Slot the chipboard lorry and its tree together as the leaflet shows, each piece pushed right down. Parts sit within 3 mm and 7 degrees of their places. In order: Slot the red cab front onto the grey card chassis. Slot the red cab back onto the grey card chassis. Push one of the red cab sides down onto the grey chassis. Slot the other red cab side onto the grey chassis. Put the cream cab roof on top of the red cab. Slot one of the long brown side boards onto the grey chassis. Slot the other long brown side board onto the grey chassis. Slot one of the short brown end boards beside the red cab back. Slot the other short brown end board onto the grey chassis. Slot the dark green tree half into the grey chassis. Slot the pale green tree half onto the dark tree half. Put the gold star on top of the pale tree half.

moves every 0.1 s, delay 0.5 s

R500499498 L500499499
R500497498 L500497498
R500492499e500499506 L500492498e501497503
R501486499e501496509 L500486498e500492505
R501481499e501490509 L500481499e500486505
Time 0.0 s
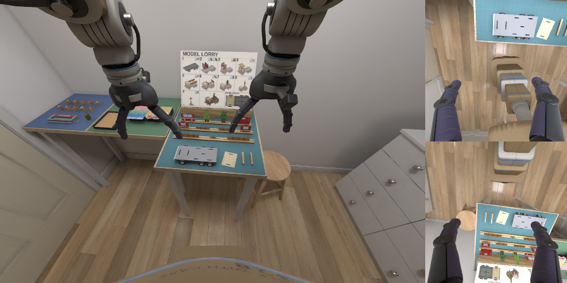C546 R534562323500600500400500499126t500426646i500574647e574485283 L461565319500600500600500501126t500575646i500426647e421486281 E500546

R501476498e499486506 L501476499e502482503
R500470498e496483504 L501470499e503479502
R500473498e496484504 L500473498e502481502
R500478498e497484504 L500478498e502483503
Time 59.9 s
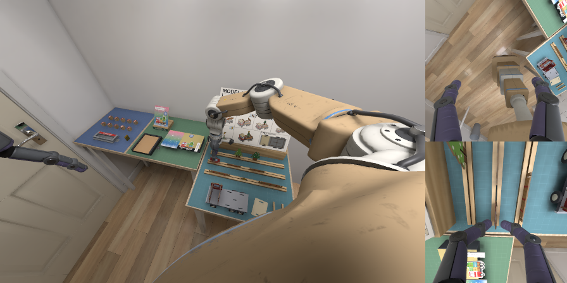C548 R506657367500600499477499403015t500484646i500516646e544555342 L417564279500600500581500559126t500575646i500426647e402491227 E464548

hold
R500498497
hold
hold
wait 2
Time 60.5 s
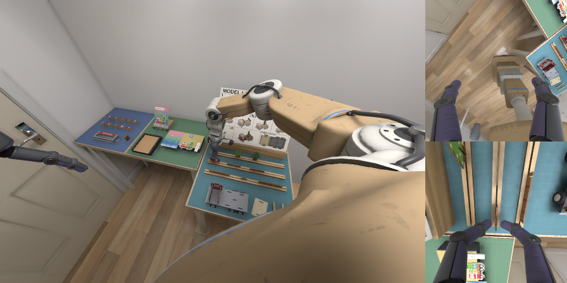C548 R506658367500600500477500403015t500484646i500516646e544556342 L417564279500600500581500559126t500575646i500426647e402491227 E464548

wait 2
R502503498
R503508498
R502510498
R501510498
R500510498
R500510498
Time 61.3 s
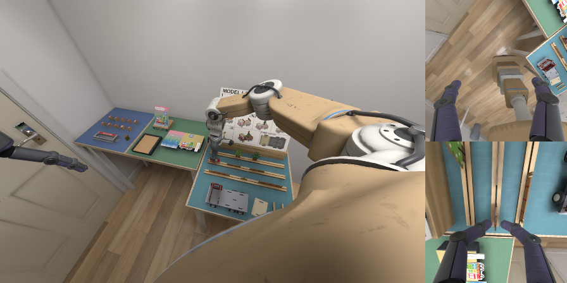C548 R506658367500600500477500403015t500484646i500516646e544556342 L417564279500600500581500559126t500575646i500426647e402491227 E464548

R501507498
R501504498
R500500498500501500500
hold
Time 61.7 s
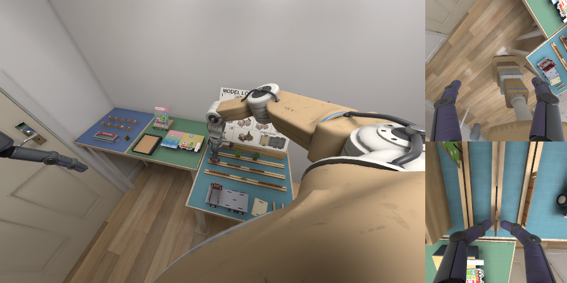C548 R507663367500600500476500403015t500484646i500516646e542560340 L417564279500600500581500559126t500575646i500426647e402491227 E464548

hold
hold
Rt500506500i500496501
hold
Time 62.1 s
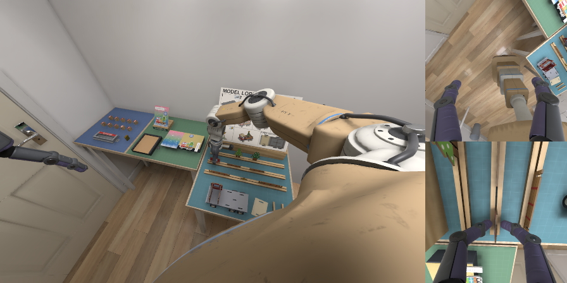C548 R507666367500600500477500403015t500484646i500516646e541562339 L417564279500600500581500559126t500575646i500426647e402491227 E464548

Rt500506499i500495500
Rt500506500i500494500
Rt500505500i500494500
Rt500499500i500494500
R500495498t500503498i500495498
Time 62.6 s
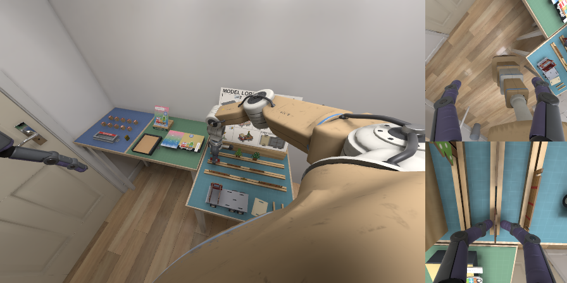C548 R507666367500600500476500403010t500487646i500514647e540562339 L417564279500600500581500559126t500575646i500426647e402491227 E464548

R501490498t500509496i500489494
R501483496t500515493i500484491
R501475494i500482490
R500471484i500481490e511479509
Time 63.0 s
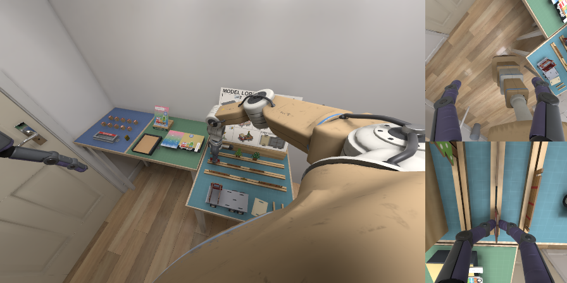C548 R507666367500600500476500403000t500492647i500509648e541562339 L417564279500600500581500559126t500575646i500426647e402491227 E464548

R500470468t500513494
R499472455
R499473449499499500500
R499474447
